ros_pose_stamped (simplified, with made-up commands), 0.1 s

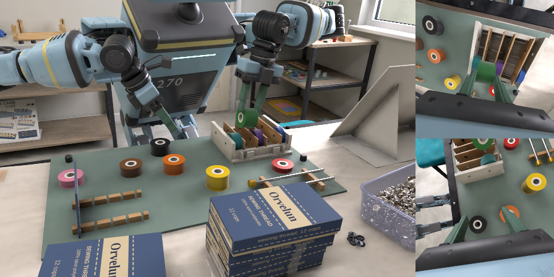R 406 -184 115, 8 52 -85, 99 -16 0, 74. L 474 24 142, -3 -19 -98, 15 97 -20, 38. Base. Camera 1150 -496 454, -78 45 -44, 49 87 2
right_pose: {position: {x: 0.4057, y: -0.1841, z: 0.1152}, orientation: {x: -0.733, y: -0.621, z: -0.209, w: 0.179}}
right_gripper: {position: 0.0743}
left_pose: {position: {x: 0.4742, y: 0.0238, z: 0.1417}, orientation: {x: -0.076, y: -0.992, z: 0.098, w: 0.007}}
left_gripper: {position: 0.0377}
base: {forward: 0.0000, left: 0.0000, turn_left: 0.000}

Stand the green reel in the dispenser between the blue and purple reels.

right_pose: {position: {x: 0.3937, y: -0.1867, z: 0.1031}, orientation: {x: -0.749, y: -0.635, z: -0.146, w: 0.124}}
left_pose: {position: {x: 0.4855, y: 0.0668, z: 0.1399}, orientation: {x: -0.076, y: -0.997, z: 0.026, w: 0.000}}
left_gripper: {position: 0.0318}
base: {forward: 0.0001, left: 0.0000, turn_left: 0.000}
